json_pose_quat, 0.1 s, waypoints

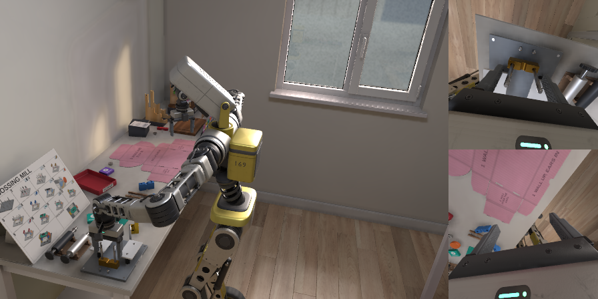R 330 -370 231, -1 0 -100, -71 -70 1, 104. L 338 420 77, 0 0 -100, 100 0 0, 82. Base. Camera -282 1430 1072, 19 -88 -44, -97 -24 6
{"right": {"position": [0.330, -0.370, 0.231], "rotation": [0.002, 0.923, -0.385, -0.003], "gripper": 0.104}, "left": {"position": [0.338, 0.420, 0.077], "rotation": [0.002, -0.706, -0.708, 0.001], "gripper": 0.082}, "base": [0.000, 0.000, 0.000]}

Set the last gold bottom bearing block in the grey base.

{"right": {"rotation": [-0.003, 0.924, -0.382, 0.001], "gripper": 0.105}, "left": {"position": [0.338, 0.419, 0.118], "rotation": [-0.002, -0.706, -0.708, 0.003]}}
